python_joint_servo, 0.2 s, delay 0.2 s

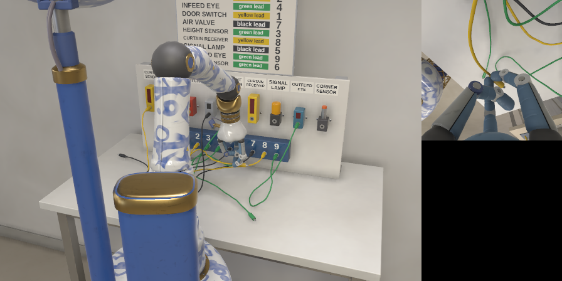R joints -5 11 -29 113 2 55 54, 422 -159 151, 0 -8 -100, 21 -97 8, 12, tips 0 27 100, 7 3 142, -7 -2 141. Torso joints 510. Base. Camera -794 -107 781, 91 2 -41, 1 -100 -2
arm.servo_j([-0.093, 0.199, -0.513, 1.965, 0.027, 0.965, 0.934])
arm.gripper.move(0.012)
arm.move_thumb(0.000, 0.027, 0.100)
arm.move_index(0.007, 0.003, 0.142)
arm.move_middle(-0.007, -0.002, 0.141)
torso.move(0.510)
base.move(0.000, 0.000, 0.000)

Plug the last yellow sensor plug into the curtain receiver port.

arm.servo_j([0.045, 0.340, -0.407, 1.590, 0.112, 1.178, 0.332])
arm.move_thumb(0.000, 0.028, 0.100)
arm.move_index(-0.007, 0.000, 0.134)
arm.move_middle(0.008, -0.004, 0.132)
